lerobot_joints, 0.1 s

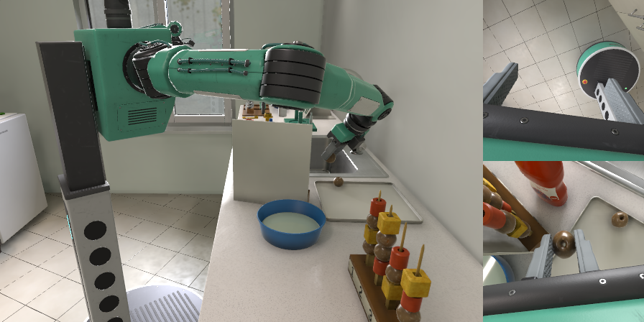R joints 106 79 -121 97 -52 71 -89, 503 -440 1069, -4 57 -82, 100 8 1, 27. L joints 133 87 -118 112 98 -103 25, 441 513 1218, 0 0 -100, 0 -100 0, 110. Torso joints 761. Base. Camera -229 -1082 1409, 51 78 -36, 84 -55 -1
{"right_j1.pos": 106.1, "right_j2.pos": 79.4, "right_j3.pos": -120.6, "right_j4.pos": 96.7, "right_j5.pos": -52.4, "right_j6.pos": 70.6, "right_j7.pos": -89.4, "right_grip.pos": 25, "left_j1.pos": 133.3, "left_j2.pos": 87.1, "left_j3.pos": -118.2, "left_j4.pos": 111.8, "left_j5.pos": 97.6, "left_j6.pos": -103.1, "left_j7.pos": 25.1, "left_grip.pos": 100, "t1.pos": 761.1, "forward.pos": 0.0, "left.pos": 0.0, "turn_left.pos": 0.0}

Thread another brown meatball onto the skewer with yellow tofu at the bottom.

{"right_j1.pos": 110.1, "right_j2.pos": 92.6, "right_j3.pos": -117.6, "right_j4.pos": 103.9, "right_j5.pos": -59.0, "right_j6.pos": 69.9, "right_j7.pos": -73.0, "right_grip.pos": 24, "left_j1.pos": 133.3, "left_j2.pos": 87.0, "left_j3.pos": -118.3, "left_j4.pos": 111.8, "left_j5.pos": 97.6, "left_j6.pos": -103.0, "left_j7.pos": 25.1, "left_grip.pos": 100, "t1.pos": 761.1, "forward.pos": 0.1, "left.pos": 0.1, "turn_left.pos": 0.0}
